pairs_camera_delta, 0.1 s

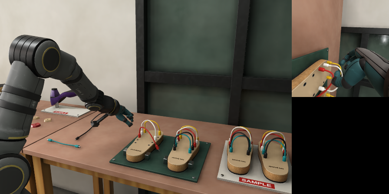R -52 108 973, 71 67 22, 3 -35 94, 11, tips 14 23 91, 14 56 92, 5 37 62. Base. Camera 454, -1 -97 -26

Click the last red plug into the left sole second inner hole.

position x=+0 y=+0 z=+0 grip=+11 thumb thumb_x=+1 thumb_y=-11 thumb_z=+10 index index_x=-2 index_y=+14 index_z=+11 middle middle_x=+0 middle_y=+0 middle_z=-1 | base forward=+0 left=+0 turn_left=+0.0
